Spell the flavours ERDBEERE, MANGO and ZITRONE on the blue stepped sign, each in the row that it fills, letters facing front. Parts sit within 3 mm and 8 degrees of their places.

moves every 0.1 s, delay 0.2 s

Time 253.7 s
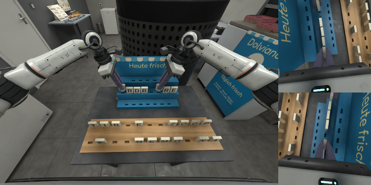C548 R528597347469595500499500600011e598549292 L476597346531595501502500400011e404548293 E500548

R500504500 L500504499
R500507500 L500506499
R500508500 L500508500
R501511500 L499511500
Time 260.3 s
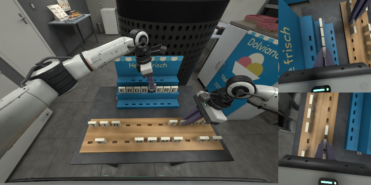C548 R557615302469595500498500600011e632549250 L520596347531595501502500400011e439544303 E500548

L500502500
L500504500
L500507500
L500508500
L500510500
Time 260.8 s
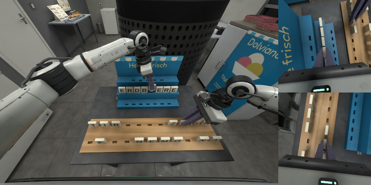C548 R557615302469595500499500600011e632549250 L520597347531595501502500400011e439545303 E500548

L500511500
L500508500
hold
hold
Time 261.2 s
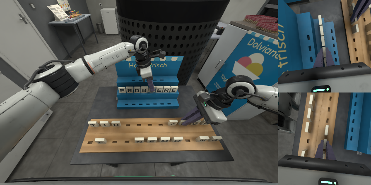C548 R557615302469595500499500600011e632549250 L520601347531595501502500400011e439547302 E500548

L500501500500500500517
hold
hold
hold
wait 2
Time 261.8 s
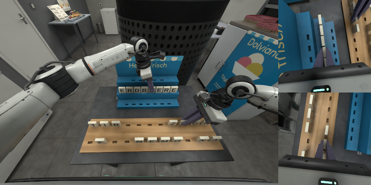C548 R557615302469595500498500600011e632549250 L520602347531595501502500400019e439547302 E500548

R500499500 L500490500
R500498500 L500474500
R500490500 L498465492
R500478500 L494468477
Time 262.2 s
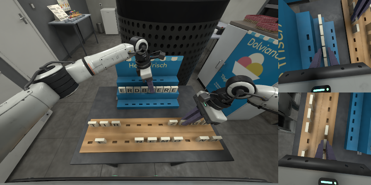C548 R557615302469595500498500600011e632549250 L520601347531595501502500400028e439547302 E500548

R499466503 L490481462
R496457509 L487497453
R491456518e490493526 L485508449
R486462529e484496536 L485512448
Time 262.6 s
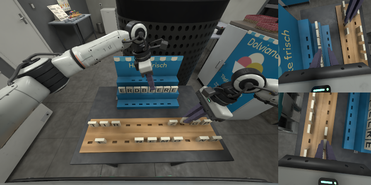C548 R556606302469595500499499600011e633547251 L517588338531595501502501400028e432542303 E500548

R483469537e478496542 L485514448
R481475541 L484515448
R480478543 L484515448
R479479544 L484514448
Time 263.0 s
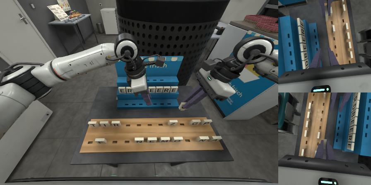C548 R551590314469595499498500600011e626545265 L511593315531595502502502400028e419547300 E500548

R479480545 L485516448
R479480545 L485518449
R481481545 L488525459
R483484547 L493533475
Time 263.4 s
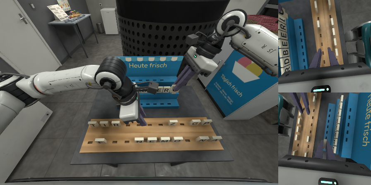C548 R542580333469595499498501600011e612542283 L504599293531595502502501400028e410551296 E500548

R487494546 L497534488
R493508543 L499527496
R498517532 L500516499
R501521517 L500506500
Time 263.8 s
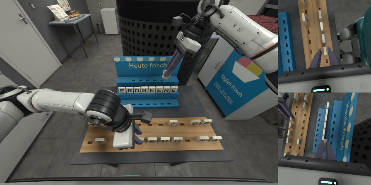C548 R535574352469595498498501600011e595536295 L501611281531595501502501400028e407559292 E500548

R502519506 L500501500
R501512501
R500505500
hold
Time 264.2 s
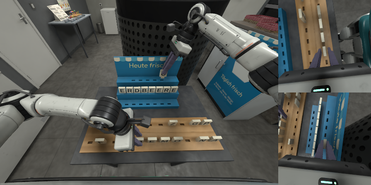C548 R534581361469595499498500600011e589538297 L501616281531595501502500400028e406562291 E500548

hold
hold
R501502500 L500500500500500500472
R501504501
R500506501
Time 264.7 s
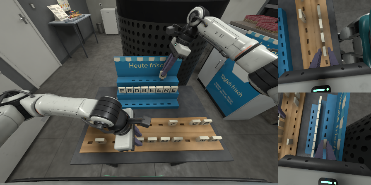C548 R534583361469595500498500600011e590539297 L501616281531595501502500400028e406562291 E500548

R500508500
R500511499
R500512500
R500508500
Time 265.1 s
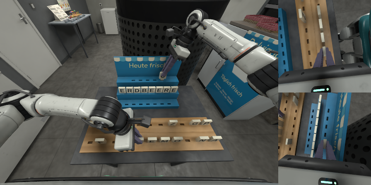C548 R534585361469595500498500600011e590540297 L501616281531595501502500400011e406562291 E500548

hold
hold
R500501500499500500517
hold
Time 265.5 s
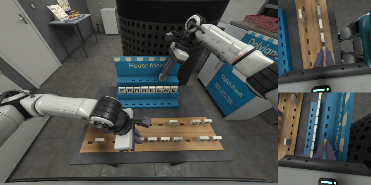C548 R534588361469595500498500600011e590541297 L501616281531595501502500400011e406562291 E500548

hold
hold
hold
hold
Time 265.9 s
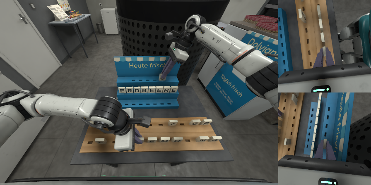C548 R534588361469595499498500600011e590541297 L501616281531595501502500400011e406562291 E500548

R500491500 L500499500
R500476500 L500498500
R504469493 L500490500
R513472480 L500477500
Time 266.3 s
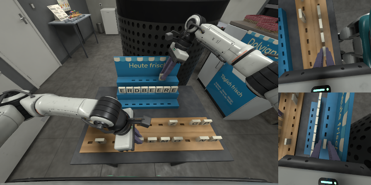C548 R534587361469595499498500600028e590541297 L500616281531595501502500400011e406562291 E500548

R522483469 L502465504
R526496461 L503456511
R527508458 L504457523
R527514458 L507464536
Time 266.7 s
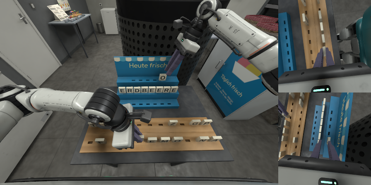C548 R539576353469595500499500600028e598537293 L501606281531595501502501400011e407557293 E500548

R527516458 L509473545
R527516458 L510479549
R527516459 L510482551
R527516458 L510483552
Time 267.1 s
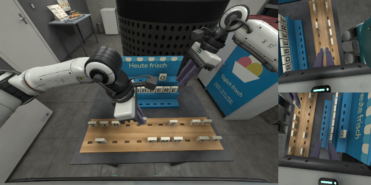C548 R551581335469595500499499600028e615542279 L503590295531595500502500400011e411547297 E500548

R528517458 L510484551
R528517458 L510483551
R527516459 L510483552
R526515459 L510484552
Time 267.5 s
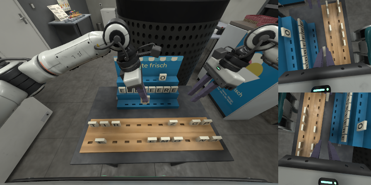C548 R563588317469595500499500600028e629544260 L508583317531595499501499400011e418542300 E500548

R527516459 L509485552
R527516459 L509487553
R526518460 L506495551
R525522462 L503507547
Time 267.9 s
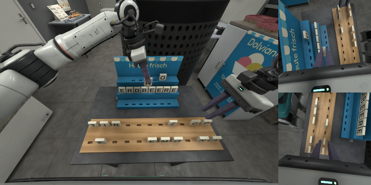C548 R575595299469595500499500600028e637539237 L512575340531595499501499400011e431535303 E500548

R519528470e497484464 L501516535
R511533483e498495485 L499522519
R505531494 L499520508
R501524498 L499513502500500500500
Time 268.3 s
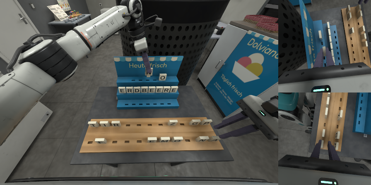C548 R585605284469595499499500600028e637529216 L514577358531595499501499400011e447531303 E500548

R500514500 L500505500
hold
R500501500
hold
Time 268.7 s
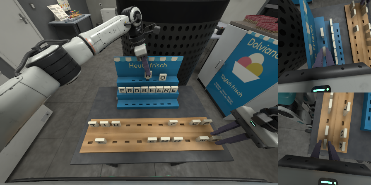C548 R586615282469595499498500600028e637530217 L514583360531595500501500400011e447534303 E500548

hold
R500500500500500500472 L500502500
L500505500
L500507500
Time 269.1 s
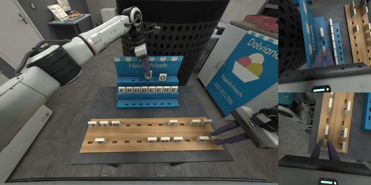C548 R586615282469595499498500600028e637530217 L514583360531595500501500400011e447534303 E500548

L500508500
L500510500
L500511500
L500508500
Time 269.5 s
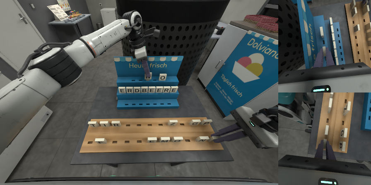C548 R586615282469595499498500600011e637530217 L514586360531595500501500400011e447535303 E500548

hold
hold
L500501500500500500517
hold
hold
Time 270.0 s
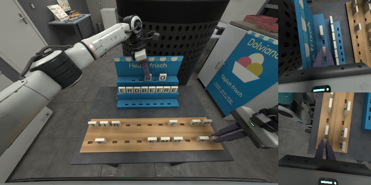C548 R586615282469595499498500600011e637530217 L514588360531595500501500400011e446537303 E500548

hold
hold
hold
R500499500 L500491500
R500498500 L500476501
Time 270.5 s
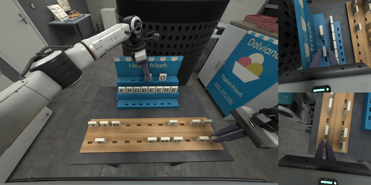C548 R586615282469595499498500600011e637530217 L514589360531595500501500400028e446537303 E500548

R500490500 L497468492
R500477500 L491472477
R496465503 L484485465
R489456508 L480500458
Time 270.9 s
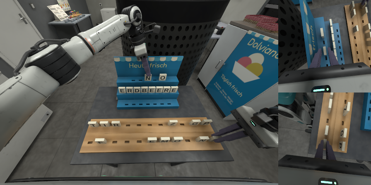C548 R586614282469595499498500600011e637530216 L513580359531595500501500400028e445533303 E500548

R480459516 L479512456
R470469524 L478518456
R462478530 L478521456
R458485533500500500500 L478521456
